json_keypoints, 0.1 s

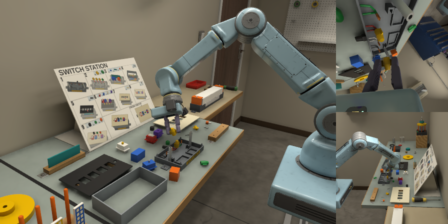R 504 225 92, -47 43 -77, -87 -39 32, 23. Camera 125 903 437, 49 -80 -34, -84 -54 5
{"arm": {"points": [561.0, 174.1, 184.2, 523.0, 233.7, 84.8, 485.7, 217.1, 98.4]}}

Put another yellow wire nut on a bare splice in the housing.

{"arm": {"points": [561.6, 200.0, 173.1, 512.4, 255.1, 77.9, 497.5, 241.9, 80.1]}}
